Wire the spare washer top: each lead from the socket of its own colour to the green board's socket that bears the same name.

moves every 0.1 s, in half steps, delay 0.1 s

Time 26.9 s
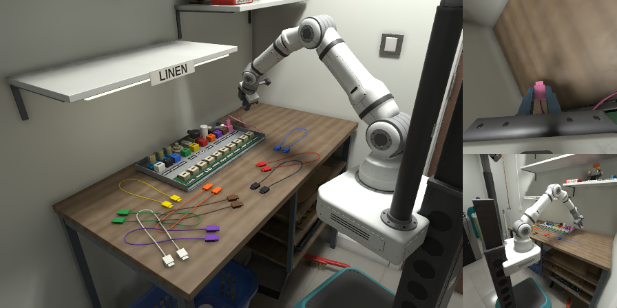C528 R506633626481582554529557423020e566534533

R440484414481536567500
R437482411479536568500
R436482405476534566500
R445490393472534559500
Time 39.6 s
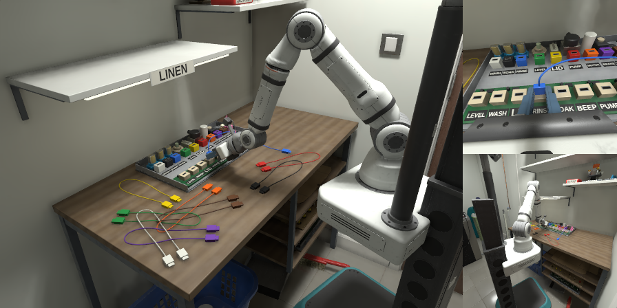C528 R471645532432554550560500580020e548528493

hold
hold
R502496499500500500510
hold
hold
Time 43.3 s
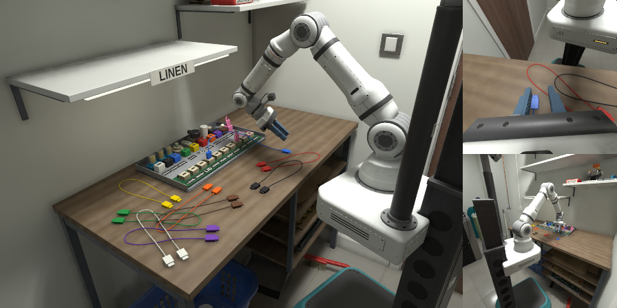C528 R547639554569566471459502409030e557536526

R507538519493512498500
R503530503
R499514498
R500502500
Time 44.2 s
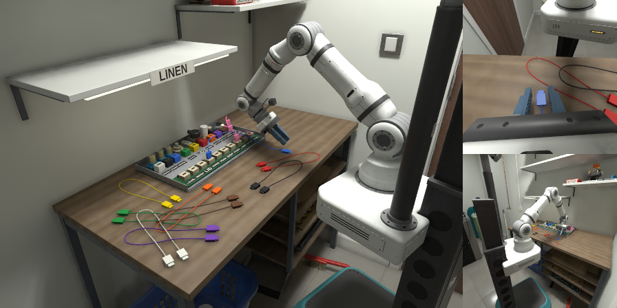C528 R548648556568565465454500411030e554544533

R500540500
R502524499
hold
hold
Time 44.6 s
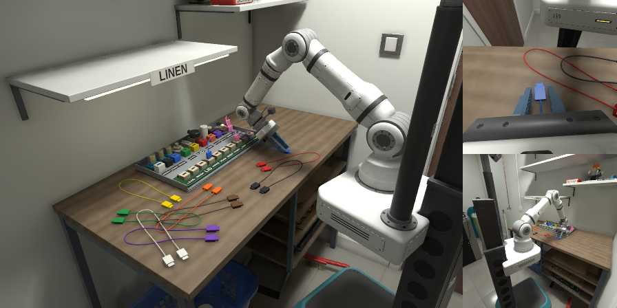C528 R548655557568565465454500411030e552548535

R500498500500500500469
R500500500
hold
hold
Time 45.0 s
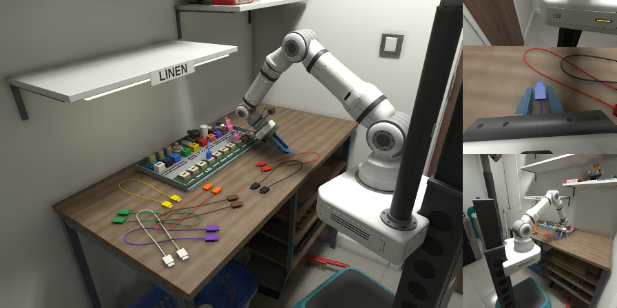C528 R548655557568565465454500411021e552548535

hold
hold
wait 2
R500478500502500501500
R500454500505500505500
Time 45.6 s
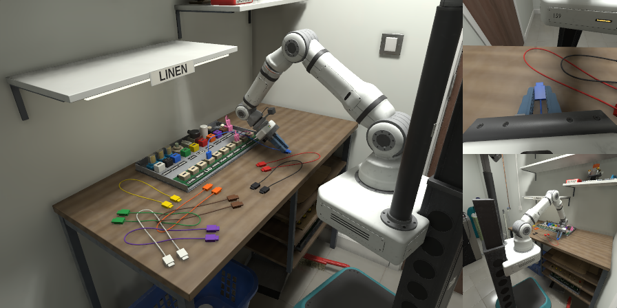C528 R548654557568565465454500411020e553546534

R495428497509498510500
R484414496511498518500
R456410491508500537500
R432414485503504559500
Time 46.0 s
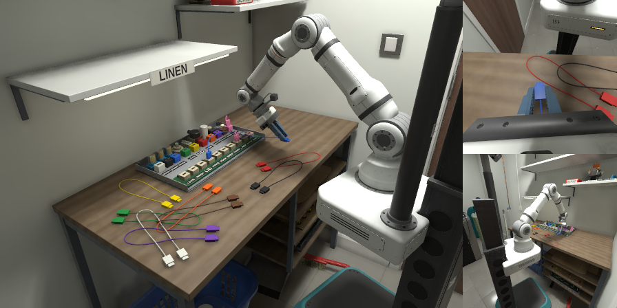C528 R543637556556577471455499411020e562531525

R420428480500506570500
R416440479499508575500
R414452479500508577500
R411458478502510578500
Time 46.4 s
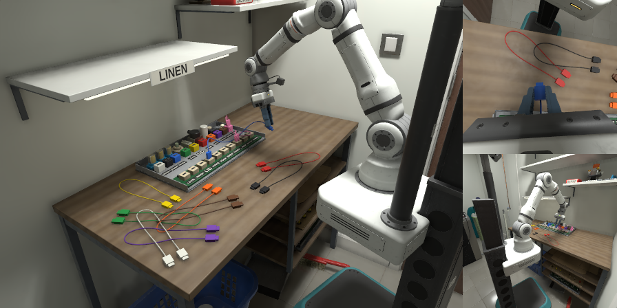C528 R527624552514594470457478412020e573520516

R404466474506512577500
R397472469511514574500
R394486466517516566500
R395500464523518554500
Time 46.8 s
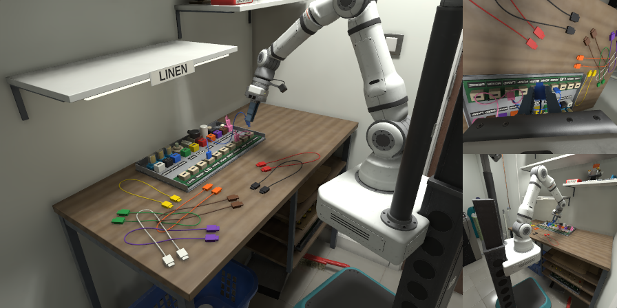C528 R504617545455587479467463413020e584511505

R395514464527518540500
R400522466530518527500
R410528474529518515500
R419528482527516507500
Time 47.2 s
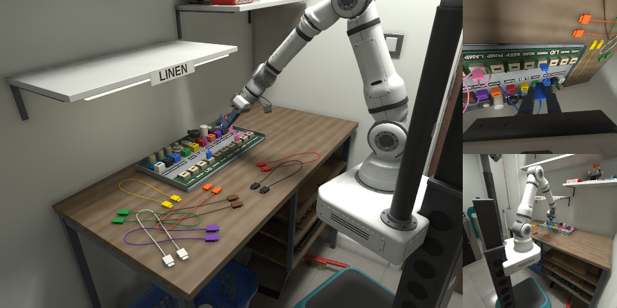C528 R483620538436577504463473411020e577512499

R416528487525516502500
R403534493528518495500
R392536498527520491500
R400532504518520491500
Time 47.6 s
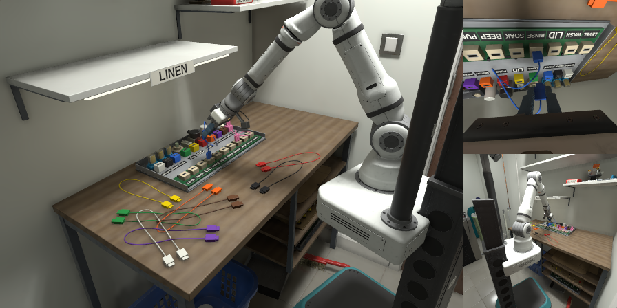C528 R465626536439576524452489413020e566516497

R415526508511516493500
R422526510507512494500
R419530515505510497500
R424532516504508499500
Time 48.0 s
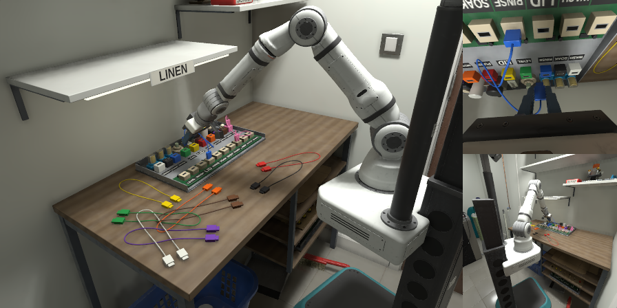C528 R445633538447576537442499419020e546531496

R443530513
R467524509
R487514506
hold
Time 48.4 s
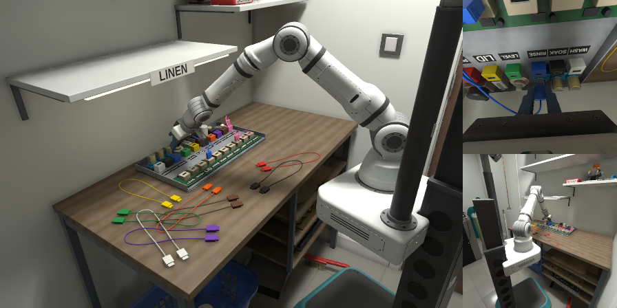C528 R436638540448576539440500420020e539538497

hold
R503510497
R505520495499500498500
R503522497
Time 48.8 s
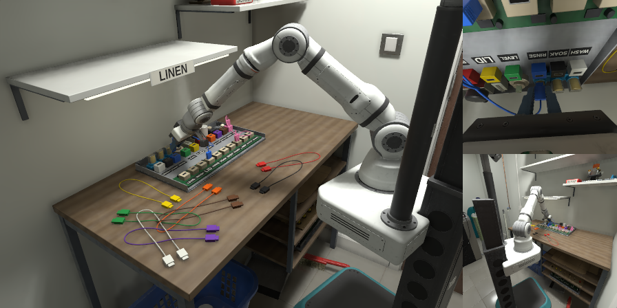C528 R437641540448576538440500420020e538539498

R502518499
R502516499
R500516500
R500518500
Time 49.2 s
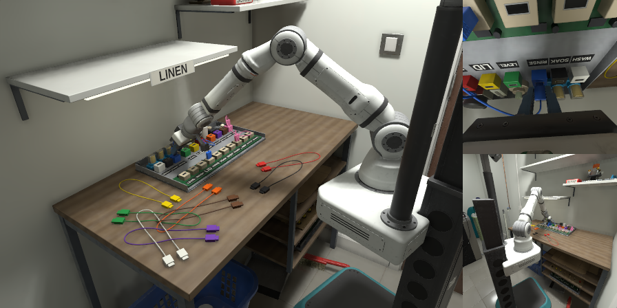C528 R437644540448576539440500420020e537541498

R500526500
R500532500
R500536500
R500536500
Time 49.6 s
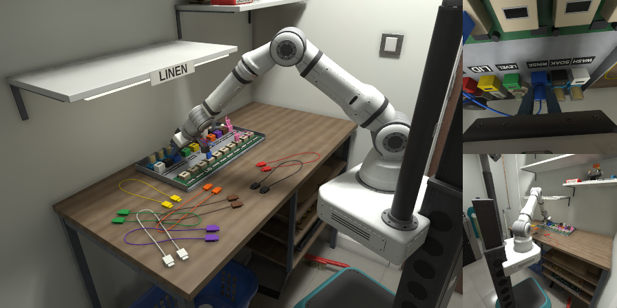C528 R437645540447575539440500420021e536542498

R500526500
R500514500
R500502500
R500498500
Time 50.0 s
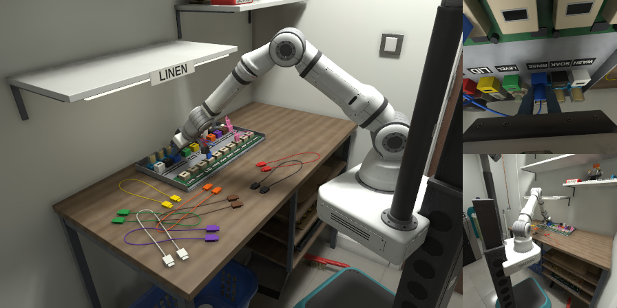C528 R437645540448576539440500420020e536542498

hold
hold
R500498500500500500510
hold
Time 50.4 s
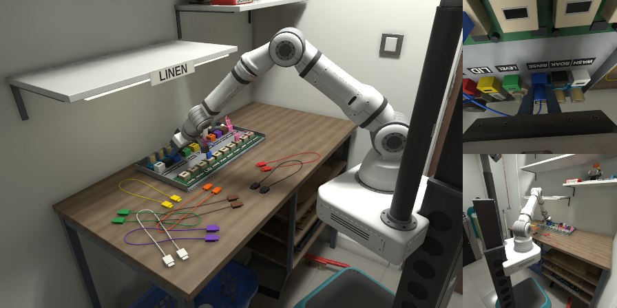C528 R437645540448577538440500420020e536542498

hold
hold
R502496499
R511482493
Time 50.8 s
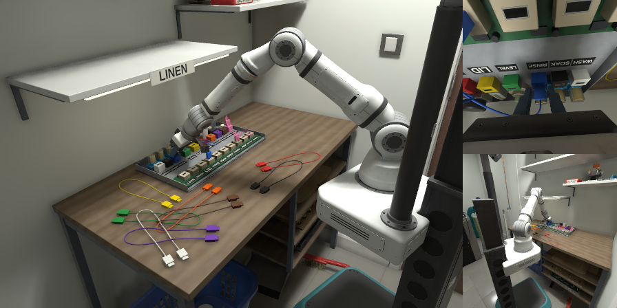C528 R437645540448576538440500420030e536541498

R521460484
R531434475501498504500
R541422468503494503500
R559432456512486499500
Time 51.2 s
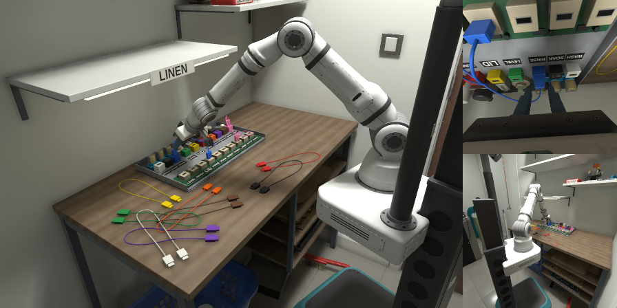C528 R443633535446575538442500419030e545531494

R572452444523478492500
R570470442528474490500
R561482451531472492500
R555488459530470494500
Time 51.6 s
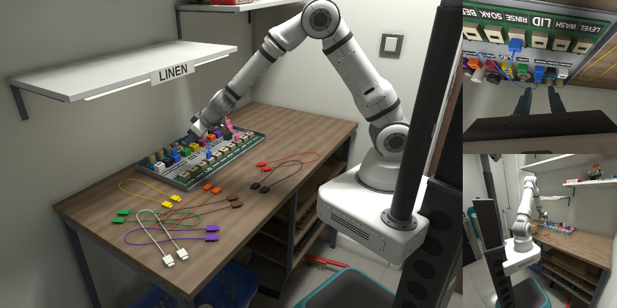C528 R458625524443570542458519411030e557520487

R552490463526468497500
R551490466523468500500
R549490466519468503500
R546488469516466504500
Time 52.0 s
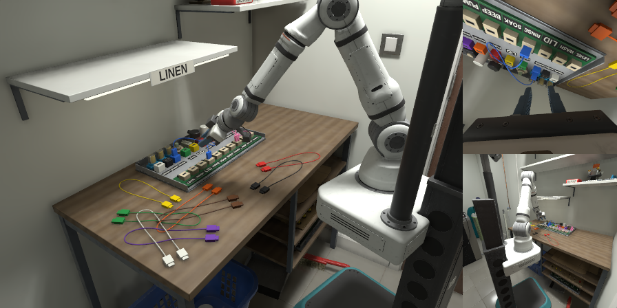C528 R467623517434564540477534409030e564515484

R544488472514466505500
R545490474510466506500
R544490472503466505500
R547490473499468504500
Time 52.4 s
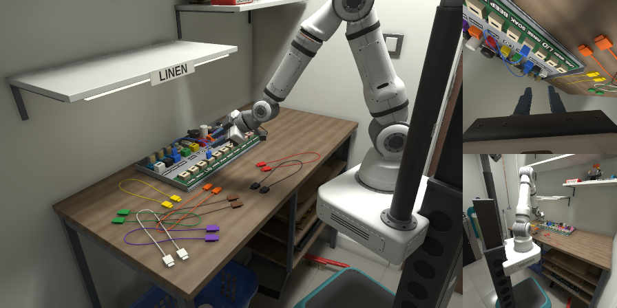C528 R479620510422557525501542409030e576510484

R547490473499468502500
R546492471496468501500
R547492473494468500500
R549494475493468496500
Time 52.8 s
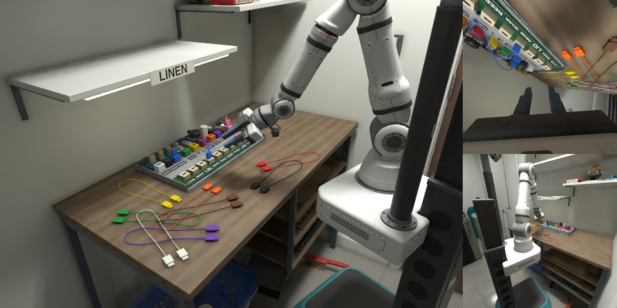C528 R489618504418557505522539411030e585507486

R551494474492470494500
R554498471494470491500
R556504471494468487500
R557516473495468481500
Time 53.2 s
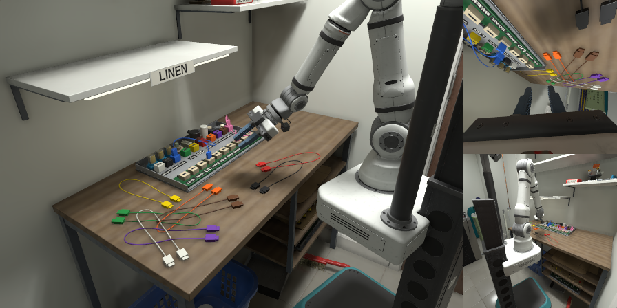C528 R500618498423562484544533416030e593505486

R555530475495468474500
R548554479496466468500
R539578483494464462500
R523592492492472463500
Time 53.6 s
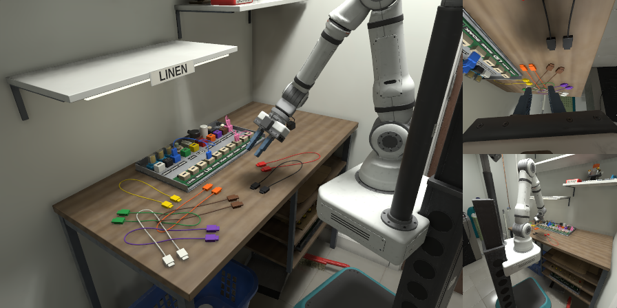C528 R510626494441574467565520427030e592505488

R510592499492482469500
R504574499494490479500
R500552500496496486500
R500526500498500494500
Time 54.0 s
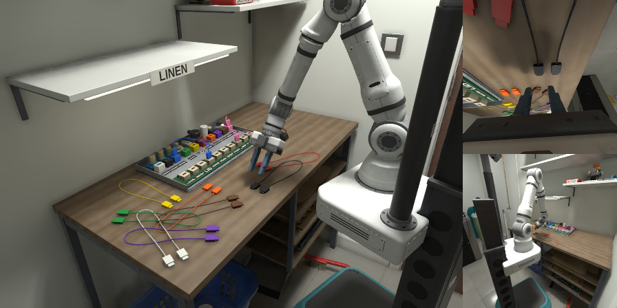C528 R512645493462582457576501435030e571514499

hold
hold
hold
R501518502
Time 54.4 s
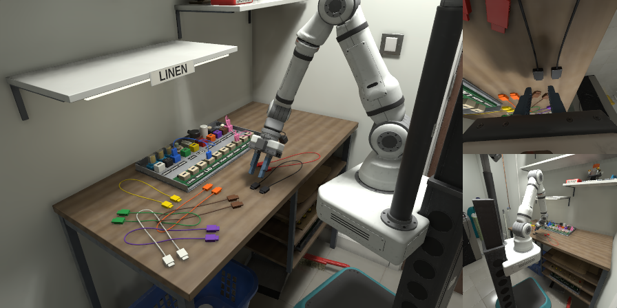C528 R512646493462582457576501435030e570515499

R501538502
R499546502
R501538502
R502522501
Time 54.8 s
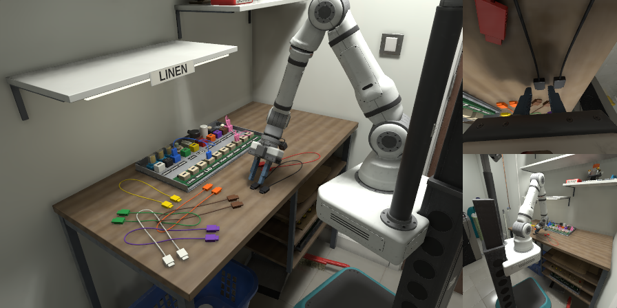C528 R512655494462582457576501435030e563520504

R500508500
hold
R500500500500500500469
hold
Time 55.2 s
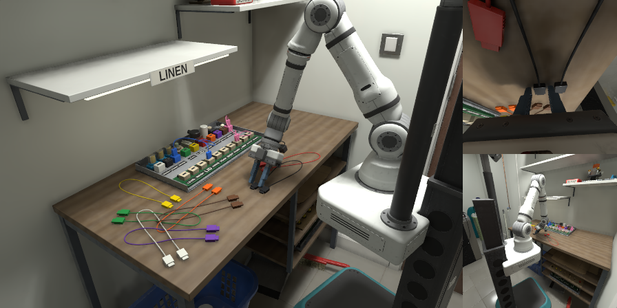C528 R512656494462582457576501435030e562521504

hold
hold
hold
hold
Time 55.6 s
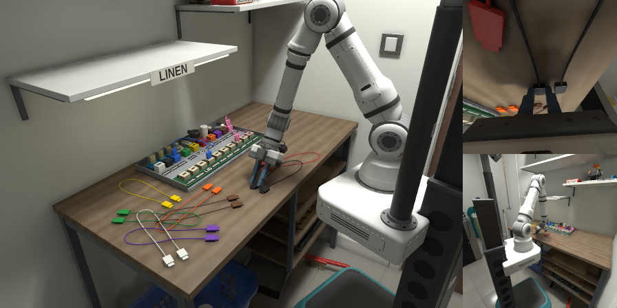C528 R512656494462582457576501435020e562521504

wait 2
R498478499501500504500
R491454498507498511500
R471436493517486518500
R447430489528474526500
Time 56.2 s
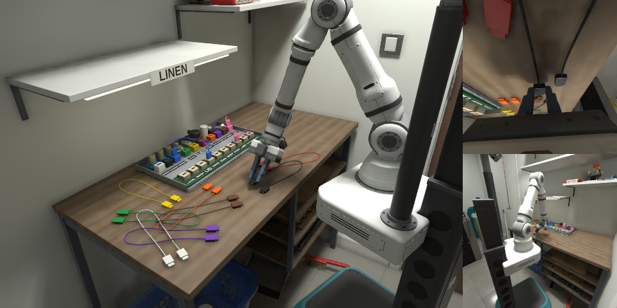C528 R509647493458582460578510439020e569515499

R423432489539464529500
R408436495547460531500
R402446505554458531500
R401454516557458528500
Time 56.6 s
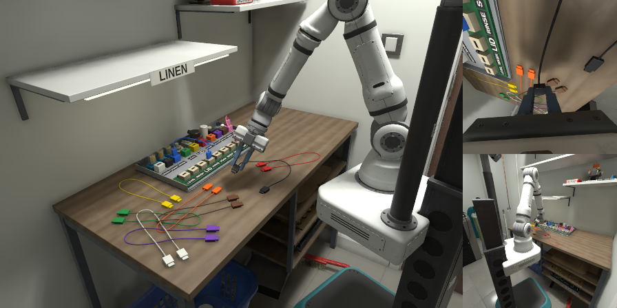C528 R491634493449583475585544473020e574511490

R401460526560462525500
R401464532562464523500
R401470541563466521500
R400472545567468518500
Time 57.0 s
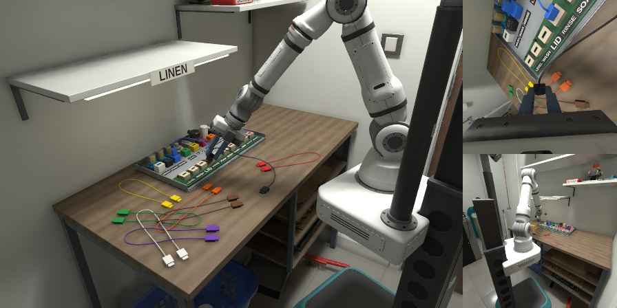C528 R472627498441580494579559515020e571512487

R399476549568470513500
R398476554569472511500
R394476561571476510500
R389476566572480508500
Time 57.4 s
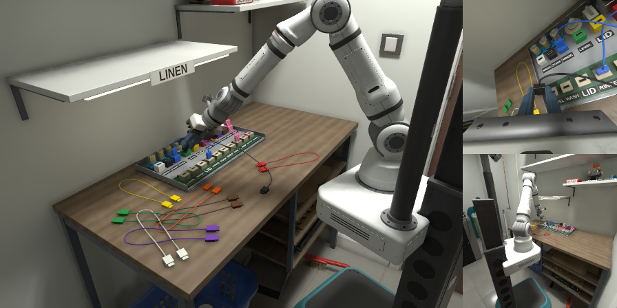C528 R450622509432571519566547559020e560518486

R388480571568486507500
R398488575559492505500
R439514576547496498500
R483544571533500491500
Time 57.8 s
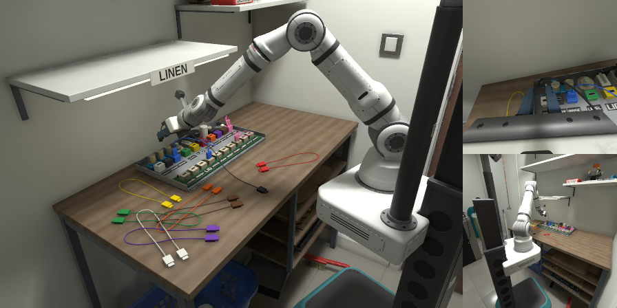C528 R428619526428553544558512581020e543532488

R508572545517502487500
R513586519505502486500
R512574505499502490500
R507550502498502492500
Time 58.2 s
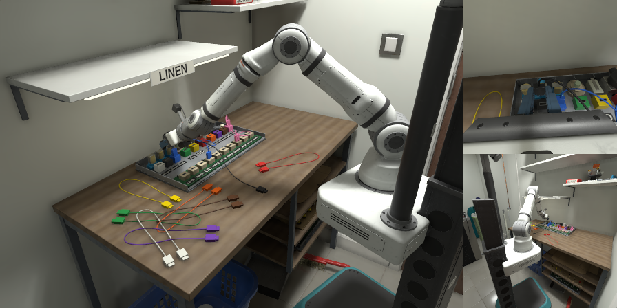C528 R429634532433555549559501581020e537538491

R502526499
hold
hold
hold
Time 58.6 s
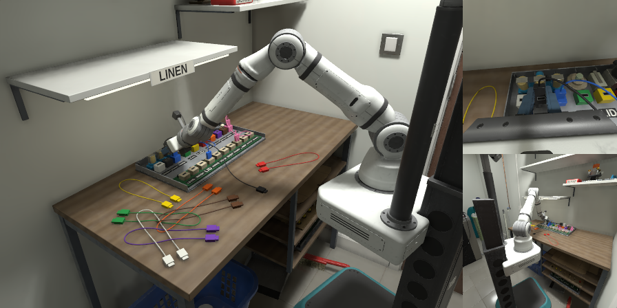C528 R429639532434557549560500580020e535542491

hold
R504510499
R505518497
R503520497
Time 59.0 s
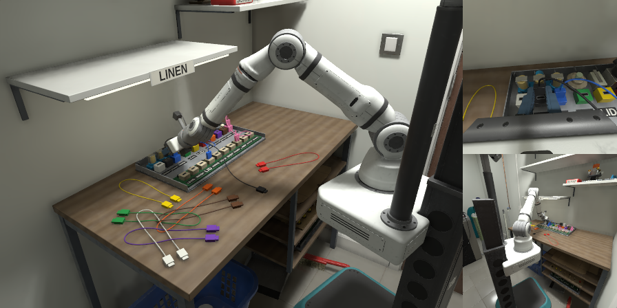C528 R430641532434557549560500580020e534542491

R500516500
R501514502
R500514500
R500518500
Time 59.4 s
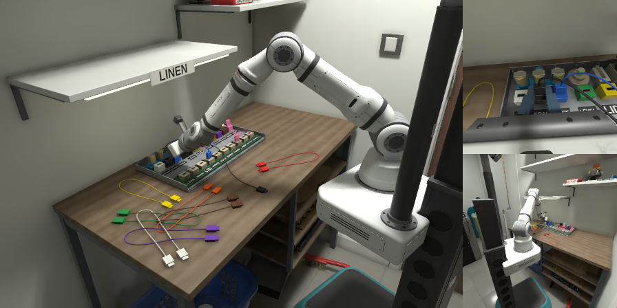C528 R430643532434557549560500580020e533544491

R500524500
R500530500
R500532500
R500528500
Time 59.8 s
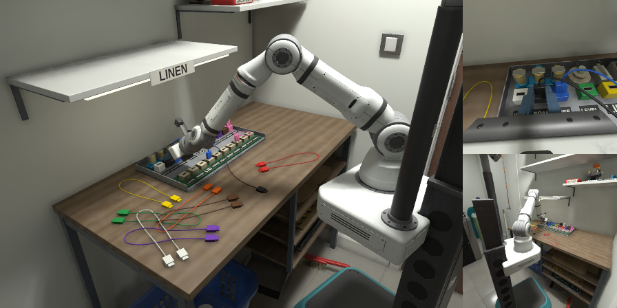C528 R430645532433555550560500580020e532545491

hold
R500514500
R500502500
R500498500
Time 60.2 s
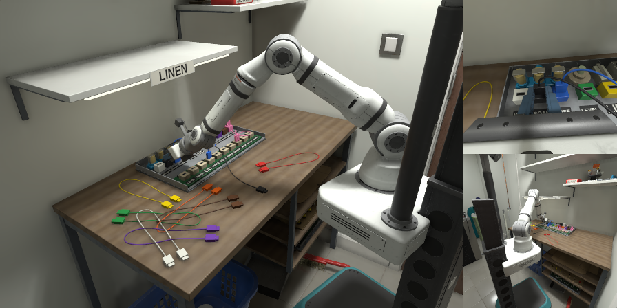C528 R430645532434557549560500580020e532545491

hold
hold
R500498500500500500510
hold
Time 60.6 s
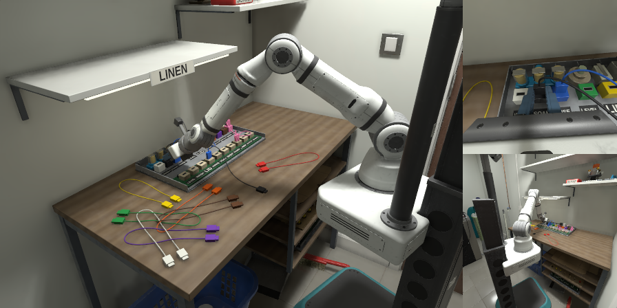C528 R430645532434557549560500580020e532545491

hold
hold
R502498499
R512486491500498500500
R524468481
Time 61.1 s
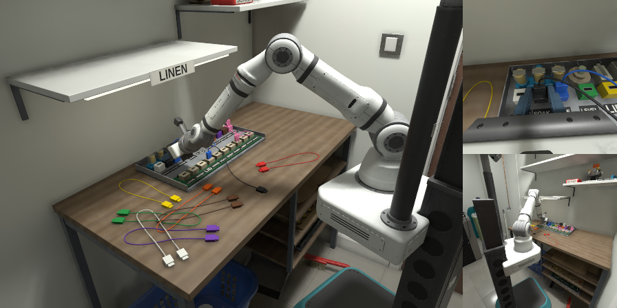C528 R431644531434557549560500580030e533543491

R538446473500496500500
R547432473500498500500
R559422495497508505500
R568424521490522511500
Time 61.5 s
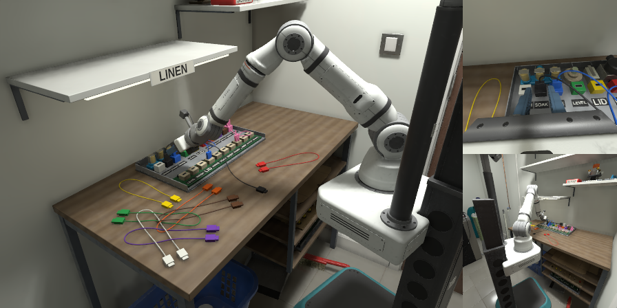C528 R439632526433557548559501581030e544530488

R579448541481542515500
R585474548474558519500
R583488540471564522500
R580494529471564522500
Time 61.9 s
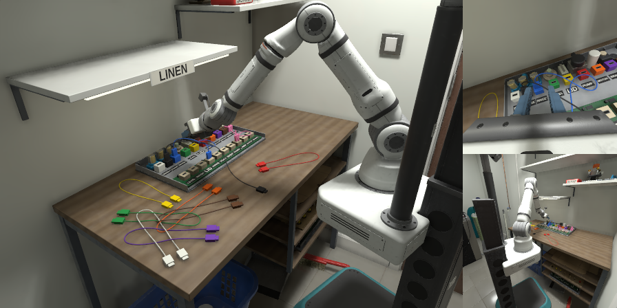C528 R454623533441557558577517561030e553523488

R577498509471566522500
R571500487471566522500
R558500462471566524500
R545500443471564524500
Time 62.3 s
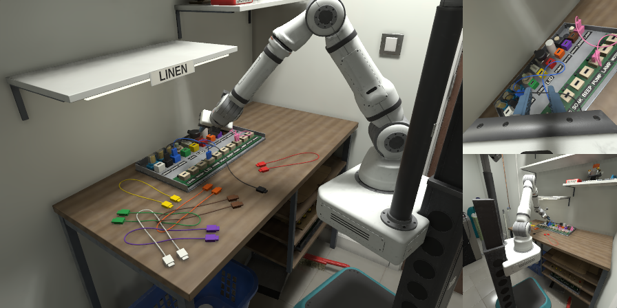C528 R472621535464563568590543508030e559519484

R532502432469564525500
R522504428469566525500
R520506426471566522500
R518508427470566518500
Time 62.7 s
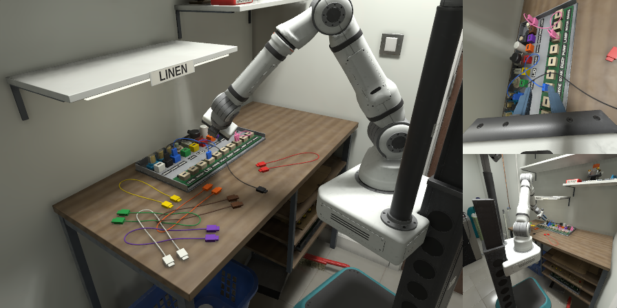C528 R479622520484574566572554457030e559518478

R520508426469566516500
R526510427468566513500
R535516429469566506500
R547522436469568500500
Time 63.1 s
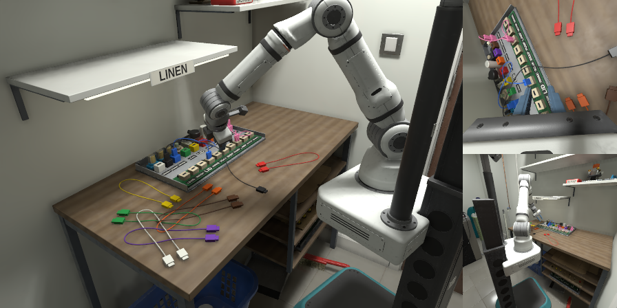C528 R483623506501585553540548422030e558519476

R563528450471568491500
R577532469474566486500
R582532489479556483500
R579532502485544481500
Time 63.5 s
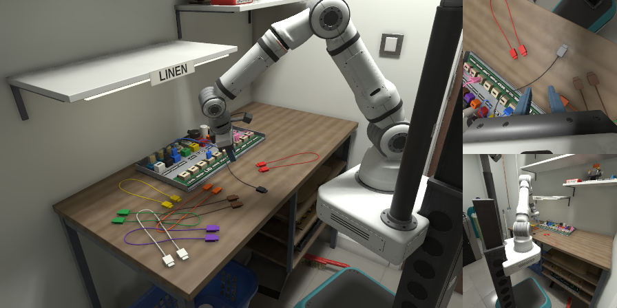C528 R496629495525593528497529404030e556520478

R562526508492526484500
R544518509496512486500
R524510506
hold
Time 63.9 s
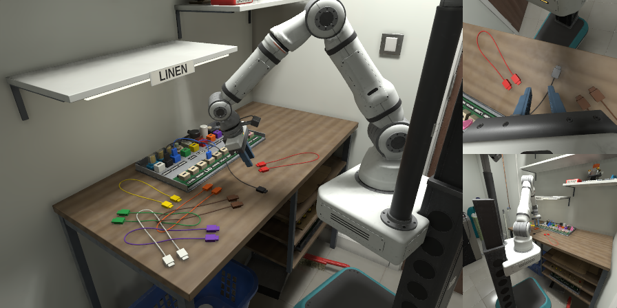C528 R510635497541590513479524405030e556521482

hold
hold
R504508493497494497500
R507514488490484492500
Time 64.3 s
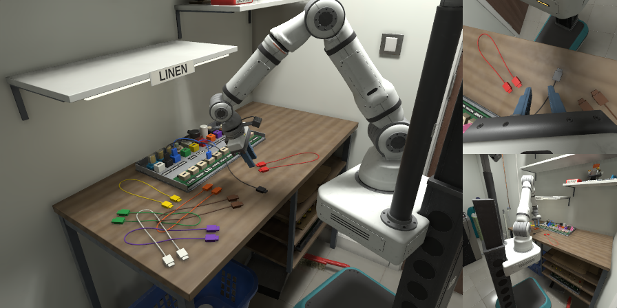C528 R511635497541590513480523405030e556521482

R507512488481472491500
R505506495473460491500
R503504497464450491500
R503504495458446490500
